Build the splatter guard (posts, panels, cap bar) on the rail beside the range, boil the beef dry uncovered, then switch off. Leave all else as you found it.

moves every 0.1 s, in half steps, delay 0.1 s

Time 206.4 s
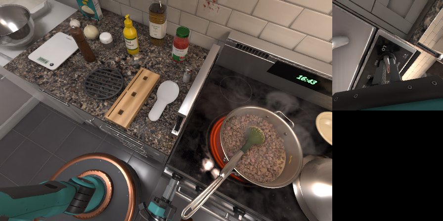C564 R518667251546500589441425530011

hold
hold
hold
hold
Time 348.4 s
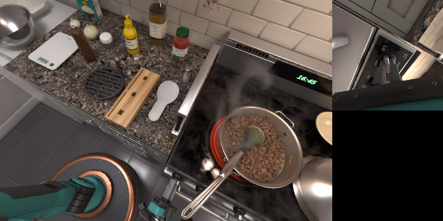C564 R518667251546500589441425530011

hold
hold
hold
hold
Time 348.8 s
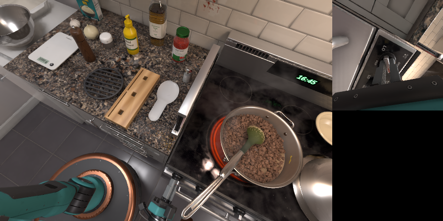C564 R518667251546500589441425530011

hold
hold
hold
hold
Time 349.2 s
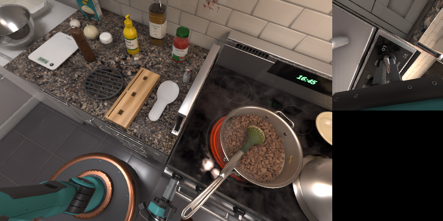C564 R518667251546500589441425530011

hold
hold
hold
hold
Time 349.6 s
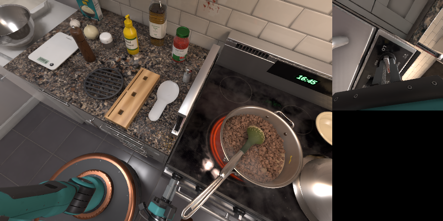C564 R518667251546500589441425530011

hold
hold
hold
hold
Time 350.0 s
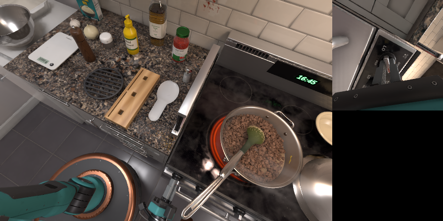C564 R518667251546500589441425530011

hold
hold
hold
hold
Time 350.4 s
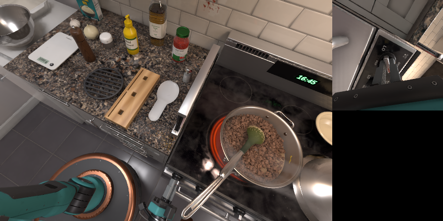C564 R518667251546500589441425530011

hold
hold
hold
hold
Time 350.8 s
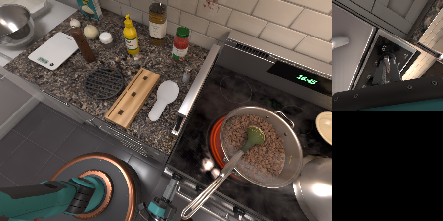C564 R518667251546500589441425530011

hold
hold
hold
hold
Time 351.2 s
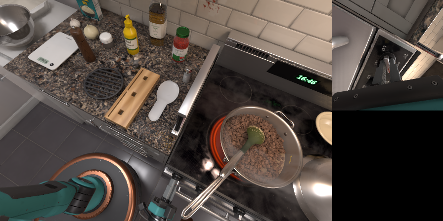C564 R518667251546500589441425530011

hold
hold
hold
hold
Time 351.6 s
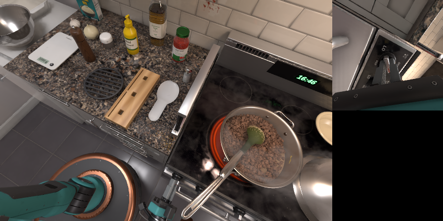C564 R518667251546500589441425530011

hold
hold
hold
hold
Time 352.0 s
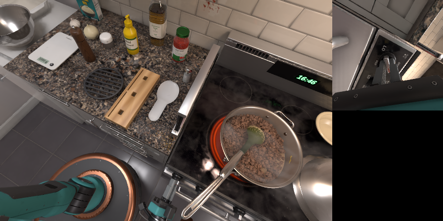C564 R518667251546500589441425530011

hold
hold
hold
hold
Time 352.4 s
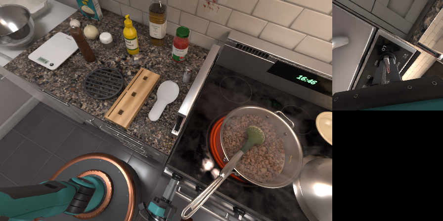C564 R518667251546500589441425530011

hold
hold
hold
hold
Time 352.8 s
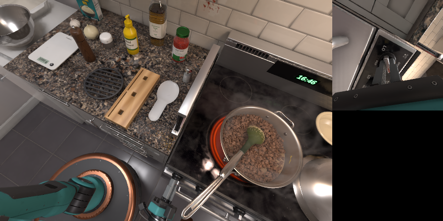C564 R518667251546500589441425530011

hold
hold
hold
hold
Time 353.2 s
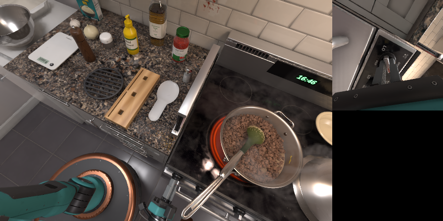C564 R518667251546500589441425530011

hold
hold
hold
hold
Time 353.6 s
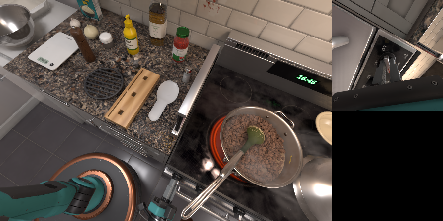C564 R518667251546500589441425530011

hold
hold
hold
hold
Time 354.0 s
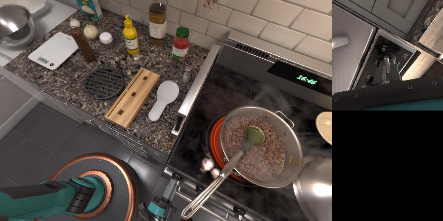C564 R518667251546500589441425530011

hold
hold
hold
hold
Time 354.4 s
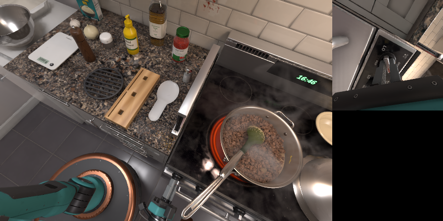C564 R518667251546500589441425530011

hold
hold
hold
hold
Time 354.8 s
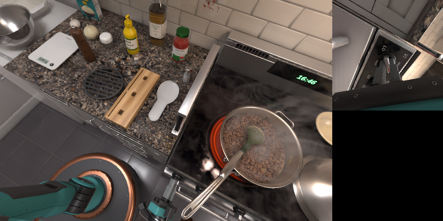C564 R518667251546500589441425530011

hold
hold
hold
hold
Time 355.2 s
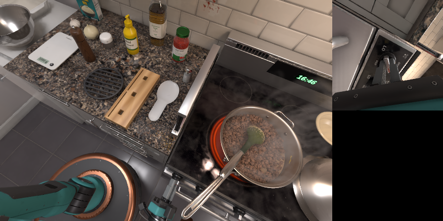C564 R518667251546500589441425530011

hold
hold
hold
hold
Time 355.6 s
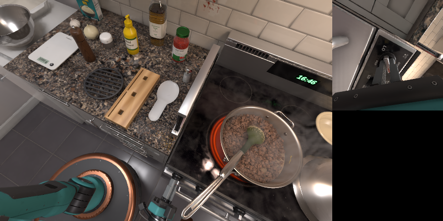C564 R518667251546500589441425530011

hold
hold
hold
hold
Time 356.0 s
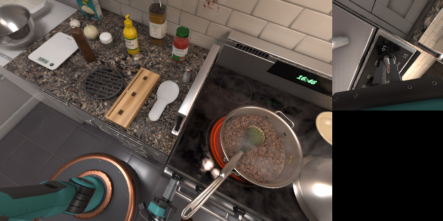C564 R518667251546500589441425530011

hold
hold
hold
hold
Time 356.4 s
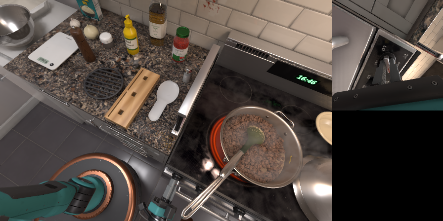C564 R518667251546500589441425530011

hold
hold
hold
hold
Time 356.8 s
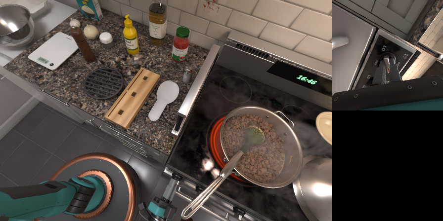C564 R518667251546500589441425530011

hold
hold
hold
hold
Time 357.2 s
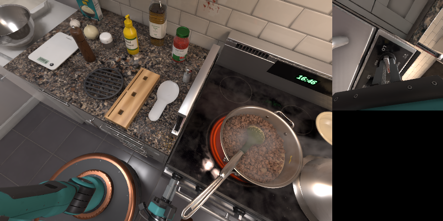C564 R518667251546500589441425530011

hold
hold
hold
hold
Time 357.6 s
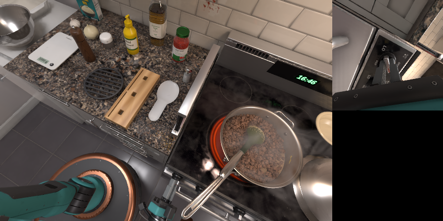C564 R518667251546500589441425530011

hold
hold
hold
hold
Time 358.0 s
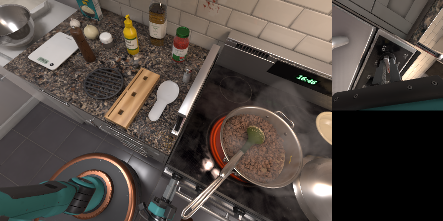C564 R518667251546500589441425530011

hold
hold
hold
hold
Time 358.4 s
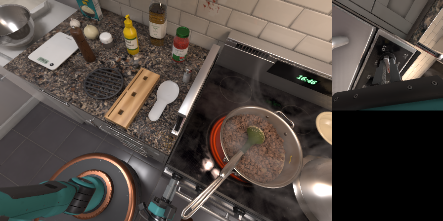C564 R518667251546500589441425530011

hold
hold
hold
hold
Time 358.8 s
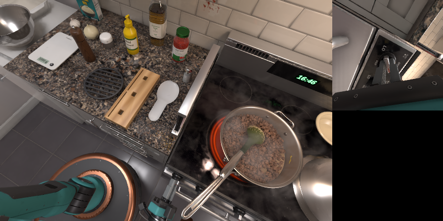C564 R518667251546500589441425530011

hold
hold
hold
hold
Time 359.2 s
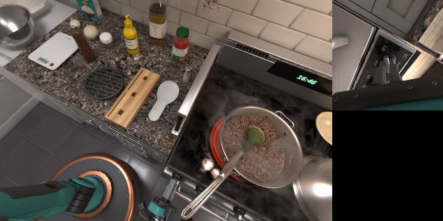C564 R518667251546500589441425530011

hold
hold
hold
hold
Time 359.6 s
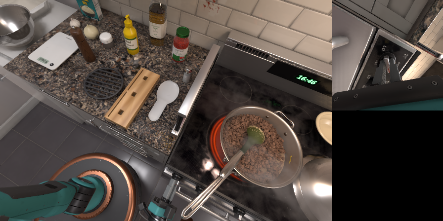C564 R518667251546500589441425530011

hold
hold
hold
hold
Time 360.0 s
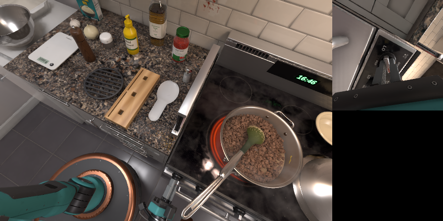C564 R518667251546500589441425530011

hold
hold
hold
hold
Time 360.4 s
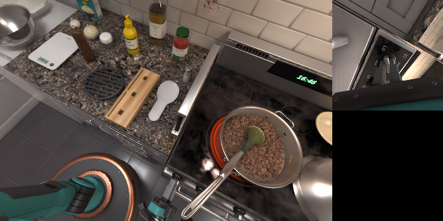C564 R518667251546500589441425530011

hold
hold
hold
hold
